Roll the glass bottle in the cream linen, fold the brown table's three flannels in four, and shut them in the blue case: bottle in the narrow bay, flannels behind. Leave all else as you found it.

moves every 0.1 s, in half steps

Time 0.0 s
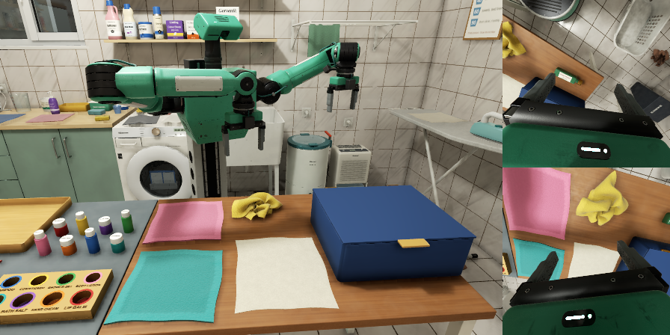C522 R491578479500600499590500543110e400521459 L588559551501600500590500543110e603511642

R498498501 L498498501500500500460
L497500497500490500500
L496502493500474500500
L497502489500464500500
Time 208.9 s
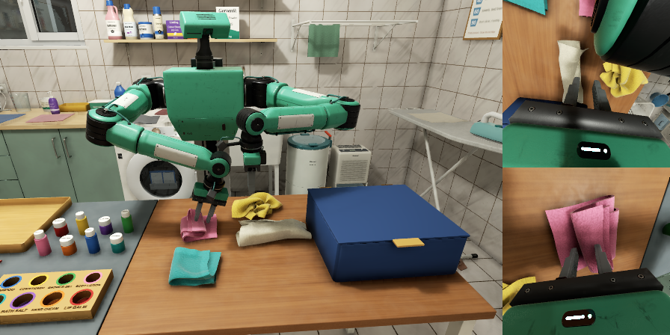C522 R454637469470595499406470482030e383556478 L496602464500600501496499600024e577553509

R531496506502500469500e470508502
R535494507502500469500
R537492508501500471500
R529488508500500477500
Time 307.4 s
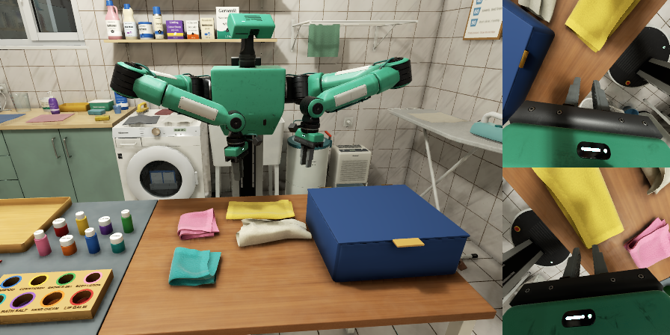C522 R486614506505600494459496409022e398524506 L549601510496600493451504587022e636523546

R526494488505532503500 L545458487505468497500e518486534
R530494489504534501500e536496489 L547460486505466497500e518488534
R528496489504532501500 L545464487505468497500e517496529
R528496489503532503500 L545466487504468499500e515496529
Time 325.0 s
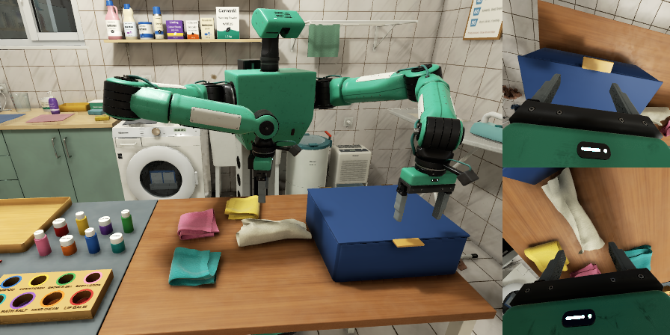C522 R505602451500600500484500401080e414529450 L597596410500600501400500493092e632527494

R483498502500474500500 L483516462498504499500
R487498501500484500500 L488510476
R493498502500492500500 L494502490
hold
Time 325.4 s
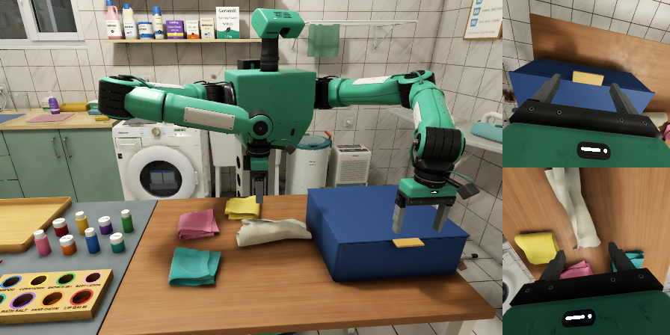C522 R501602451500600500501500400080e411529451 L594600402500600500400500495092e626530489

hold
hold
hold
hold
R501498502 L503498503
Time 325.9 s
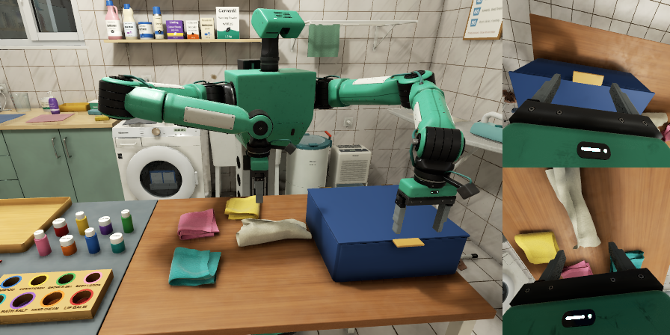C522 R501602451500600500501500400080e411529451 L594600402500600500400500495092e626530489

R503498503
hold
hold
hold
L499508504
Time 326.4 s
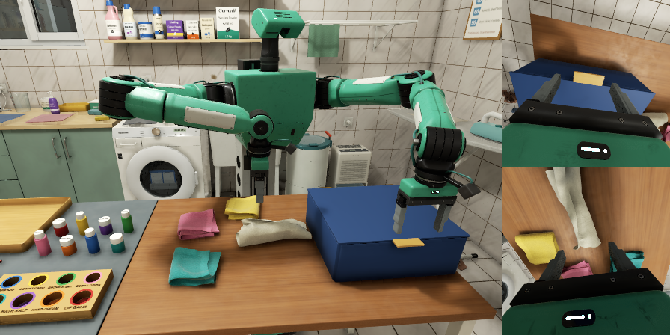C522 R502602451500600500501500400080e411529451 L594600402500600500400500495092e626530489

L498518506
L497526505
L497530505
L495534505e490516491
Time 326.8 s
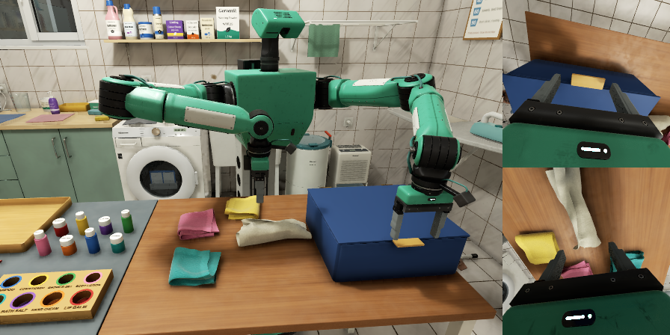C522 R502602451500600500501500400080e411529451 L593605402500600500400500495092e626533489

L495534505
L497524505
L498516506
L499506504
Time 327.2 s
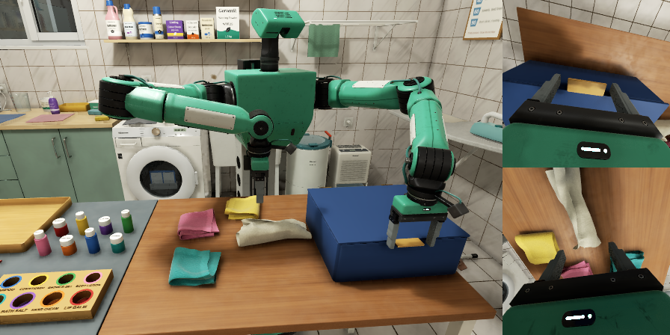C522 R502602451500600500501500400080e411529451 L593612403500600500400500495092e626535488

hold
L499498502
hold
L501498502500500500493
hold
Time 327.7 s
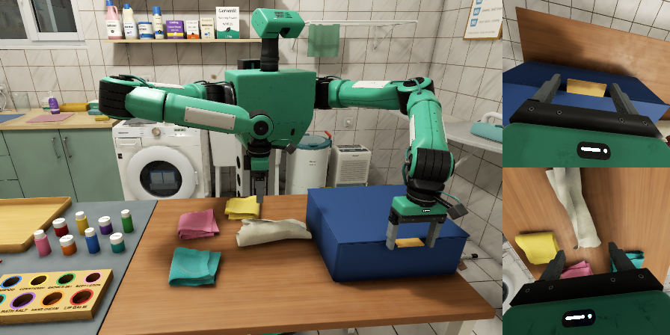C522 R502602451500600500501500400080e411529451 L592612403500600500400500495090e626535488

hold
L499498504500500500493
hold
L499498502500500500493
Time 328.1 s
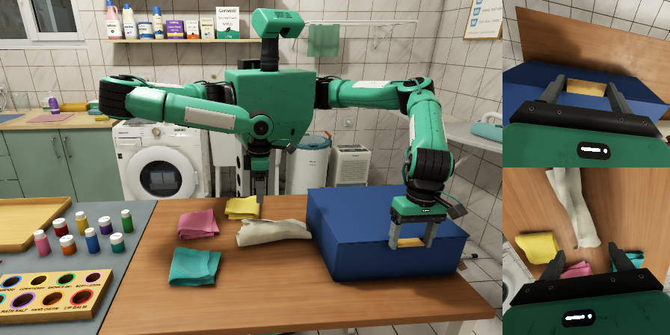C522 R502602451500600500501500400080e411529451 L592612403500600500400500495078e626535488

hold
L501498502500500500493
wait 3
L501498502498500499493
L501498502498500499504
hold
hold
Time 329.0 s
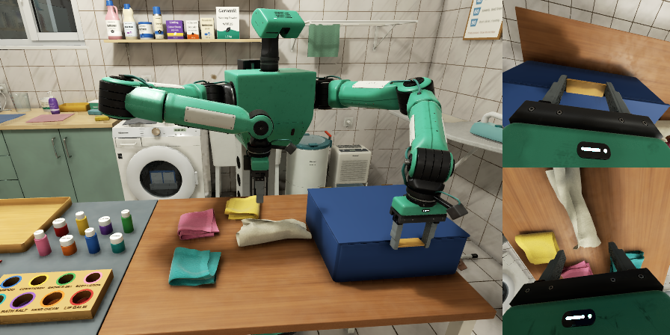C522 R502602451500600500501500400080e411529451 L592612403500600500400500495069e626535488

hold
L501496502
L501490502
L501486502
L501482502
L501478502
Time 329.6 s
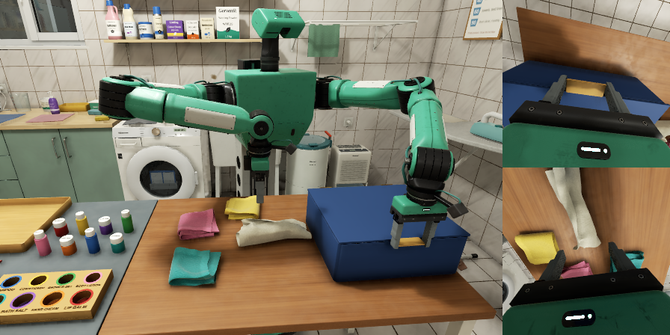C522 R502602451500600500501500400080e411529451 L593611403500600500400500494070e626535488

L501478502
L501474502500500500500
L499476504
L499478504500500500500
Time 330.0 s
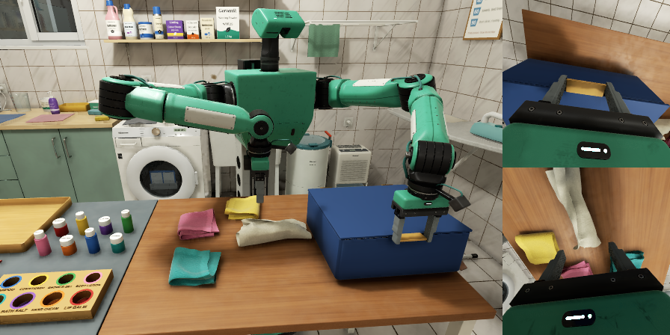C522 R502602451500600500501500400080e411529451 L593608403501600499400500494070e627533489

L499482504
L499482504
L499484504
hold
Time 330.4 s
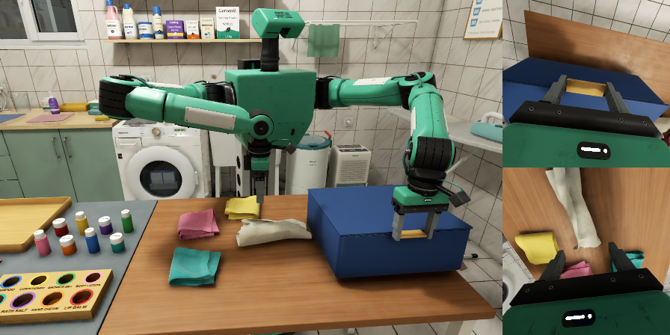C522 R502602451500600500501500400080e411529451 L593605403501600499400501494069e627531489

L501490502
hold
hold
L499496504
L499500504
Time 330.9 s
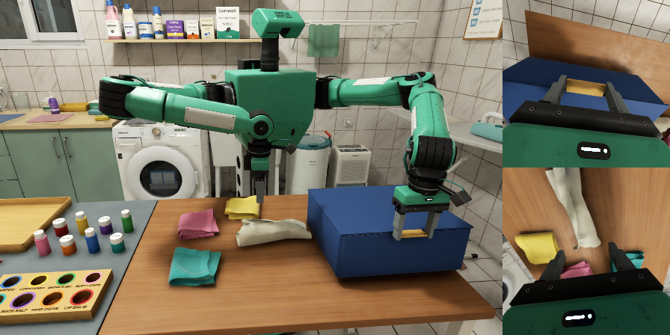C522 R502602451500600500501500400080e411529451 L593605403501600499400501494069e627531489

L497504503
L499506504499500502500
L499506504
L499506504
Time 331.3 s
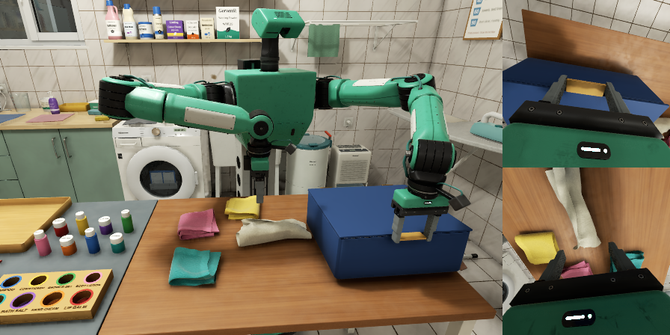C522 R502602451500600500501500400080e411529451 L592607403500600500400500494070e626533488

L499508504
L501510504
L501508504
L501506504499500502500
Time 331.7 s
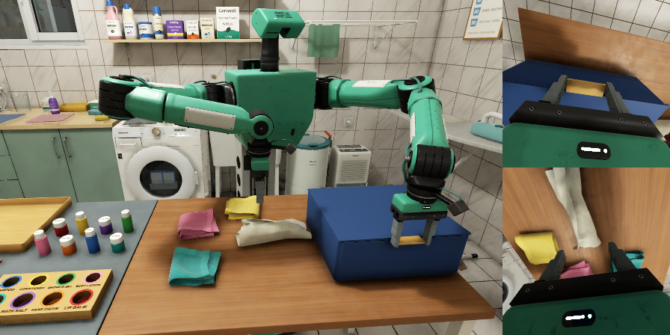C522 R502602451500600500501500400080e411529451 L592610402500600499400500494070e626534488

L499502504
L499500504
hold
L499496504500500500500
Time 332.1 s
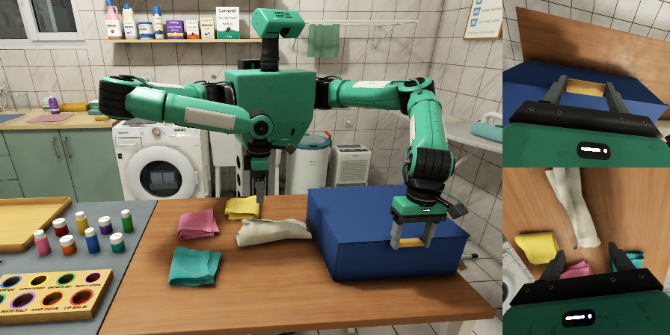C522 R502602451500600500501500400080e411529451 L592612403500600500400500494070e626535488

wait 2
L495494503 B500500501
L487494503500502500500 B502500504
L477494502500504500500 B504500507
L467494499500504500500 B505501511
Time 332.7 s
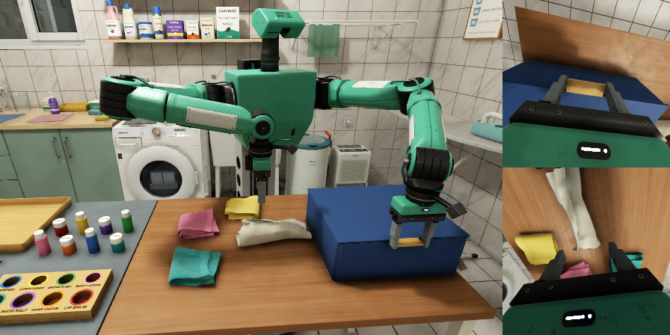C522 R503602450500600500502500400080e413529449 L592612403500600500400500495070e626536488

L457494497500506500500 B506501515
L453494498500506500500 B508501517
L447494498500508500500 B509501519
L440494498500508500500 B510501521
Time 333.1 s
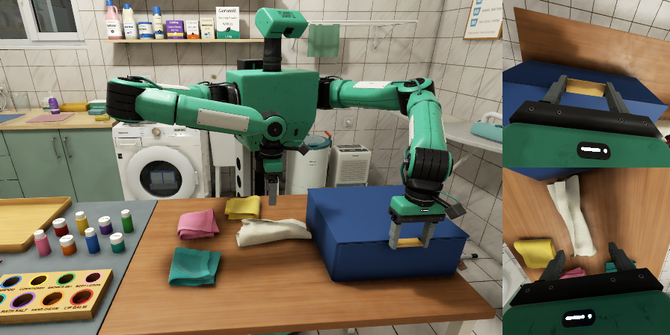C522 R511602447500600500508500400080e421529441 L591612402500600500400500495070e626536487

L442494499500508500500 B510501521
L445494498500506500500 B509501520
L449494499500506500500 B508501518
L452494500499506502500 B508501517
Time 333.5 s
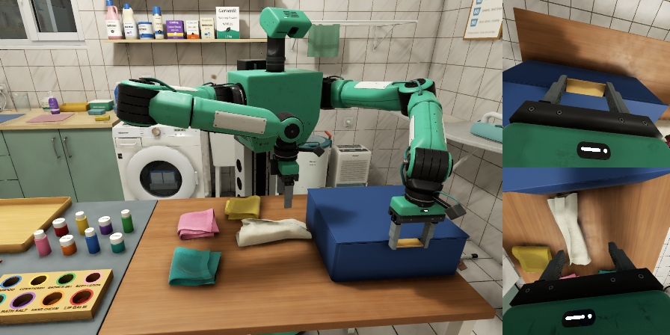C522 R521602443500600500514500401080e431529432 L591612402500600500400500495070e626536487

L459494499499504502500 B507501514
L471494500499504502500 B505500511
L481494501 B503500507
L491494502 B501500503
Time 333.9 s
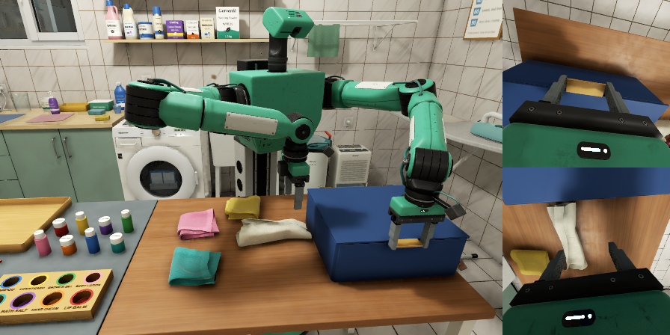C522 R526602441500600500517500401080e436529427 L591612402500600500400500495070e626536487

hold
hold
L499494504
hold
hold
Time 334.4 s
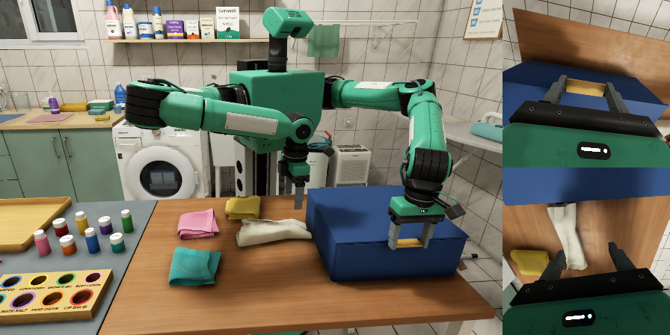C522 R526602441500600500517500401080e437529427 L591612402500600500400500495070e626537487

R492498483502498492493 L501494504500500500500
R486498461504496485500
R480498443504494476493
R484498436506492471500
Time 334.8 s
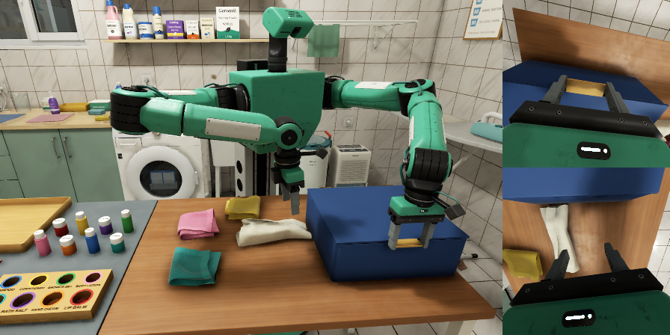C522 R523602432514599504521501402066e426533431 L591612402500600500400500495070e626537487

R489500435506492471493
R495500434506494471500
R500500440506494469493
R502500445508492469500
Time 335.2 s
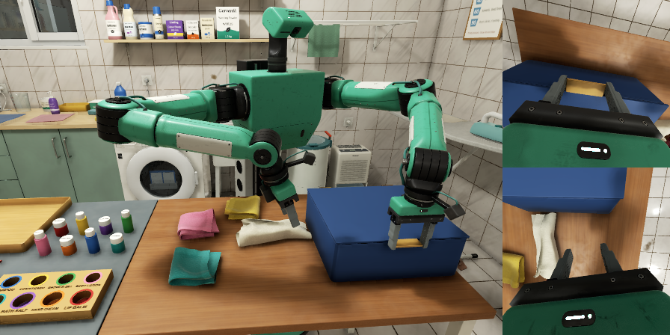C522 R522603417536593511527501404052e414540436 L591612402500600500400500496070e626537487

R506500448508490471493e493520504
R510504449508490471500
R517510453508490471493
R525518455509488473500
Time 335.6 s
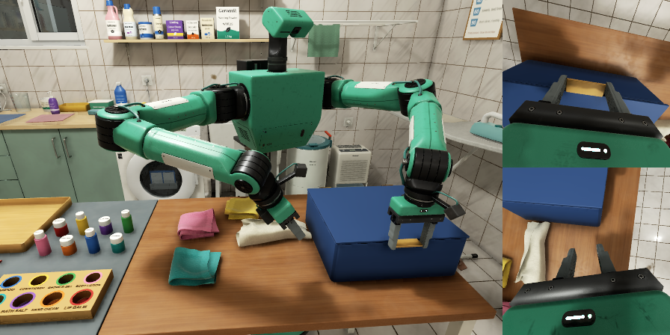C522 R524605405554582521535501406038e413546437 L591612402500600500400500495070e626536487

R533526453511486474493
R541532455511486474500
R547536463511486474493
R552538468511486474500
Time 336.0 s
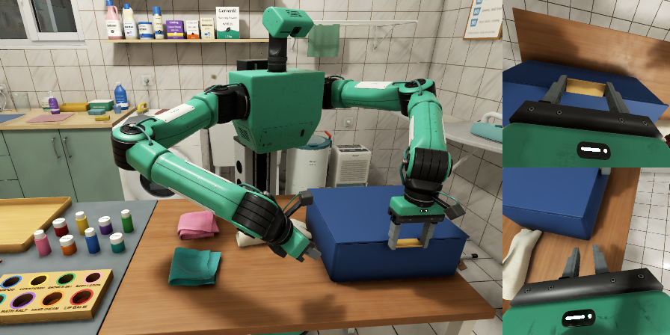C522 R534613395566567535546502411024e423556432 L591612402500600500400500495070e626536487

R554538477511486474493
R556534486511484476500
R556530499510484478494e580548480
R562528508511484482500
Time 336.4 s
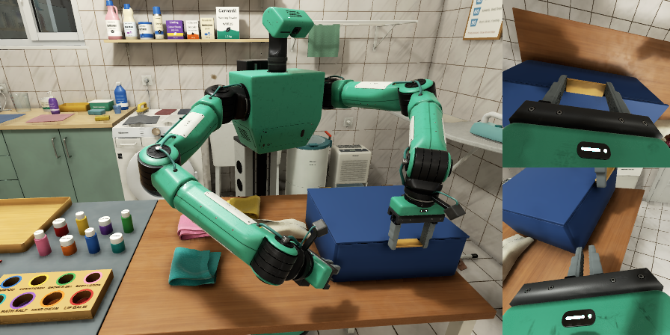C522 R546621392571551549557500418011e438568427 L591612402500600500400500495070e626536487

R569526514510484486497
R580524517510484486500
R584522518510484486497
R585516521509484488500
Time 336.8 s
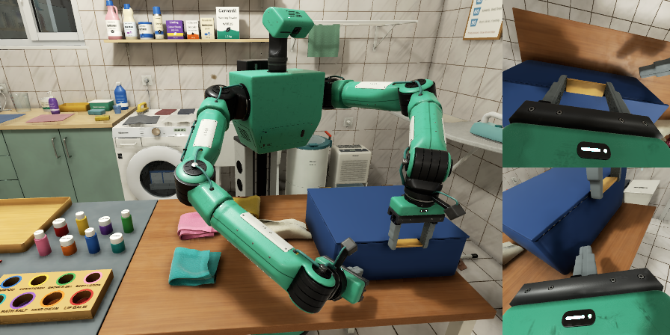C522 R564627395568539562567501426000e460577425 L591612402500600500400500495070e626536487

R585510523506488491500
R579506523503494495500
R560504522503498497500
R541500517
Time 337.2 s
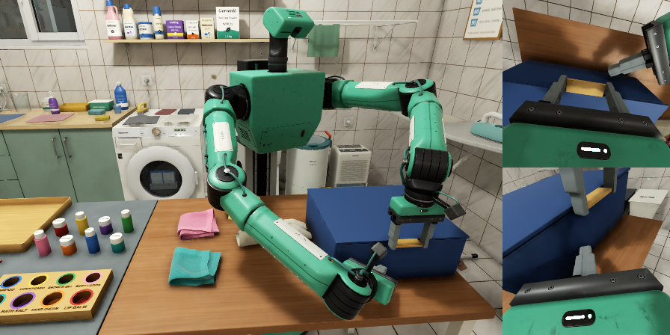C522 R579629399567534567571500429000e479582427 L591612402500600500400500495070e626536487

R520496510
hold
R501496504
hold
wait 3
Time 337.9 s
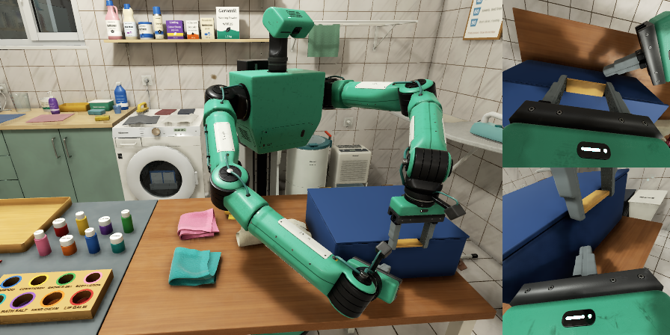C522 R581628399567534566570500429000e481582427 L591612402500600500400500495070e626536487

R498496506
hold
R499496504
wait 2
R503496505 L499494504500500500490
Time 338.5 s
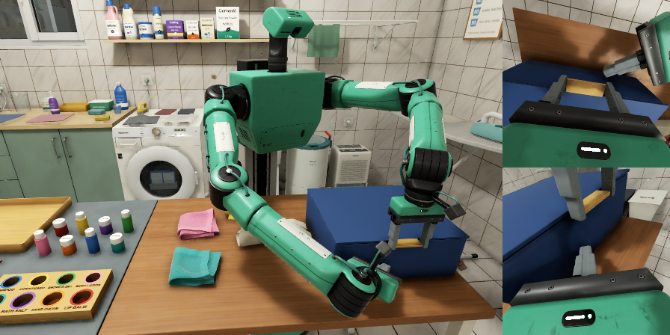C522 R581628400567534566570500429000e481582427 L591612402500600500400500495070e626536487

R506496510
R507496512
R506498510
R508498510
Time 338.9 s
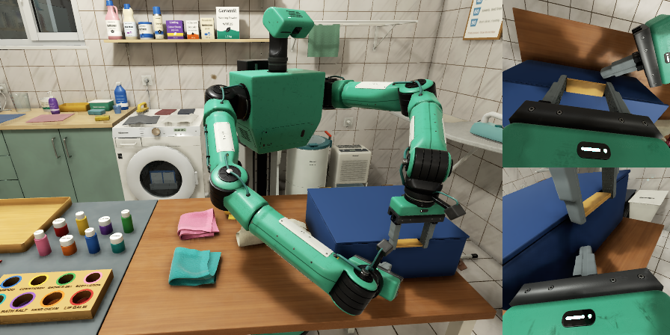C522 R582628401567534566570500429000e481582427 L591612402500600500400500495069e626536487

R510496511
R508496510
R508496510
R507498512
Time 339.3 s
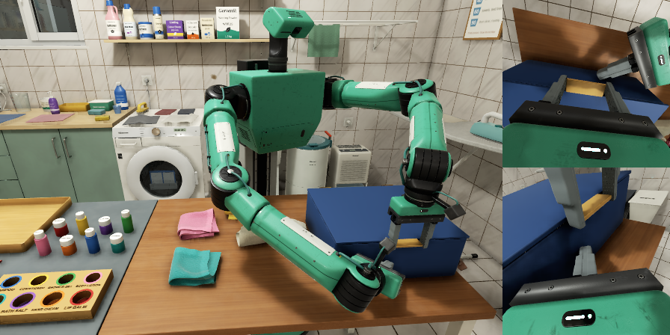C522 R584628402567534566570500429000e482583428 L591612402500600500400500495069e626536487

R502498515
R500498516e500496500
R499498520
R500498523 L502494499
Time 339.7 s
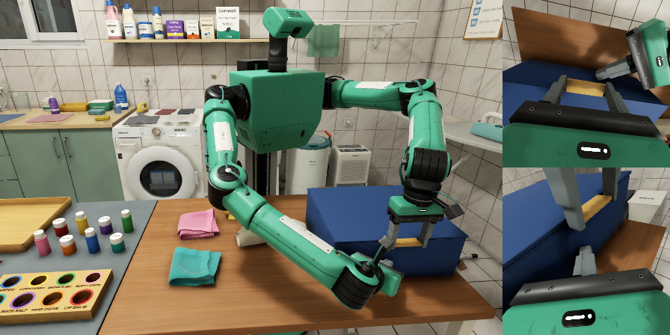C522 R584628403568534565569500428000e480582427 L590612403500600501400500496070e626536487

R501498525
R502498530500496500500
R502498530
R501498502500500500500 L501494502500500500500
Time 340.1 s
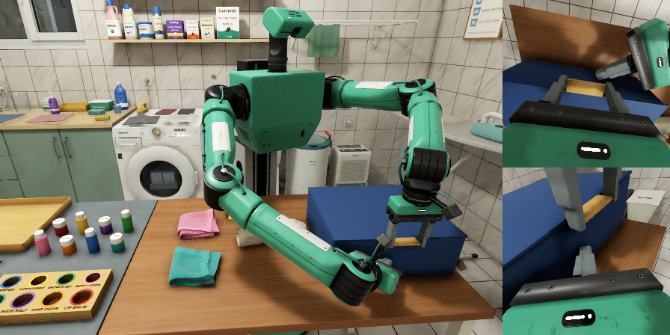C522 R584628404569535564568499427000e477582427 L590612404500600503400500498070e626536487

R501498502502496501500
hold
R501496504500498500500 L499494502
hold
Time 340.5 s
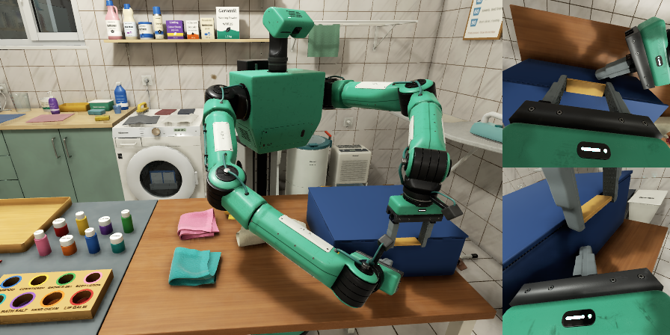C522 R584628404568534565569500428000e479582427 L590612404500600503400500498069e626536487

hold
R499498504500498500500
R500498508
R500498515500498500500
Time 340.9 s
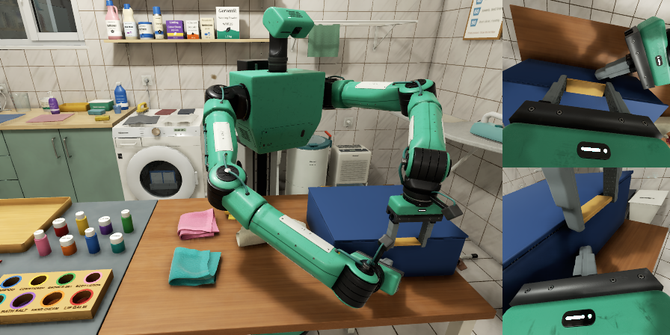C522 R584628404567534566570500428000e479582427 L590612404500600503400500498069e626536487

R501498521
R500498523
R501498525
R501498525
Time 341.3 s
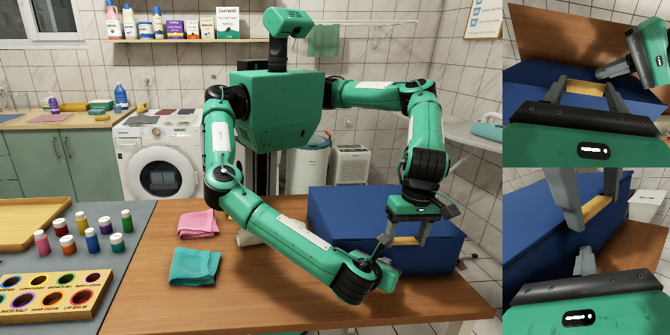C522 R584628405568535565569500428000e477582427 L590612405500600504400500499070e626536487

R501498525
R503498526
R503498526
R503498526
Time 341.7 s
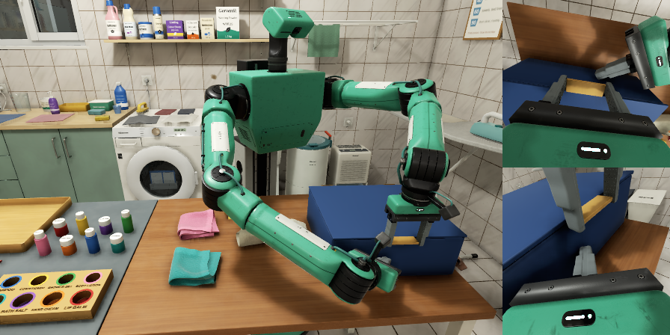C522 R584628406568535564569500427000e476582427 L590612405500600504400500499069e626536487

hold
R503498526
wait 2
R503498528 L504490493
L505486491
R503498528 L505482491
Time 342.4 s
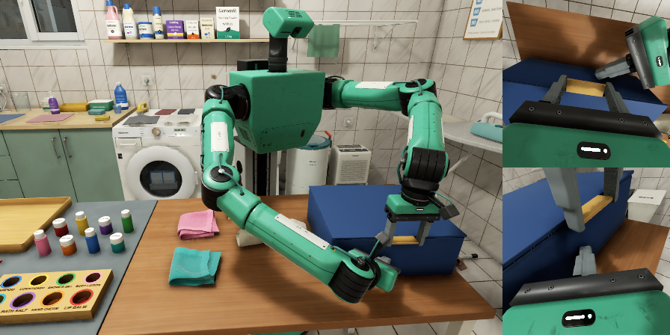C522 R584628406568535564569500427000e476582427 L590612405500600504400500500069e626536487

R502498530 L505478491
L505476489
L505474489
R504500530 L505474489
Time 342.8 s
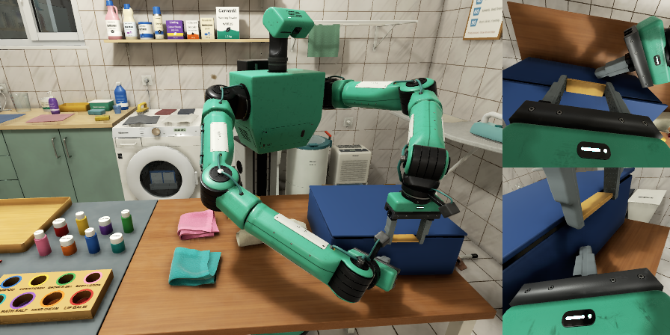C522 R584628406568535564568500427000e475582427 L590610405500600505400500500069e627535487

L507478489
L507486488
L506484487
L506486487
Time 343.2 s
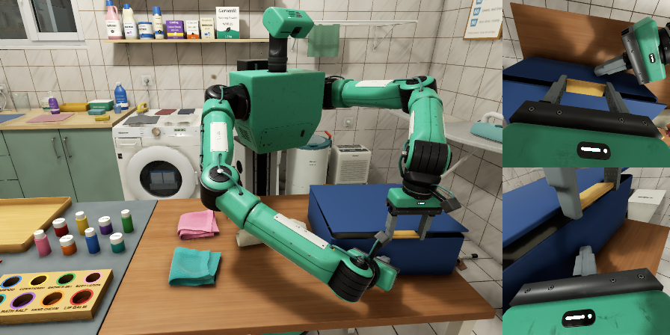C522 R584628406569535564568499427000e475582427 L590607405499600505400499500069e627534487

hold
hold
R499498510502490499500
R492496492504488499500
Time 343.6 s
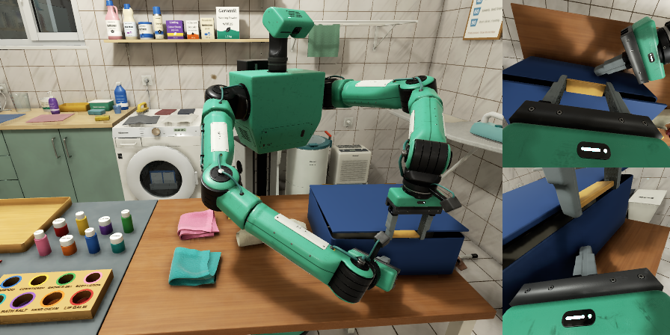C522 R583628406568535565569500428000e477582427 L590607405499600504400499500069e627534487

R473494478502492501500
R451490468499500504500 L505496497
R436486470497506505500
R429482479494510507500
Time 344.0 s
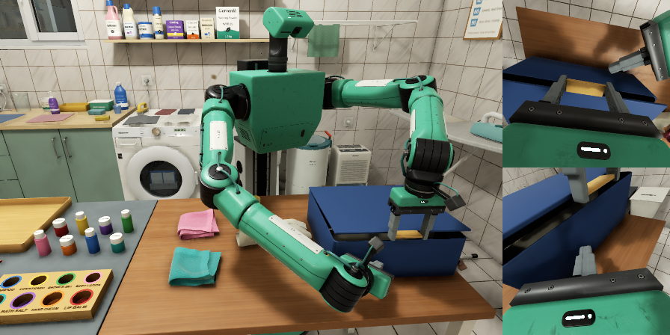C522 R574626400566536565570501428000e472580426 L590606404500600503400500498069e626534487

R425478486494512507500
R425476488494512507500
R428472489494510507500e423470502
R432468492494510507500e427464503
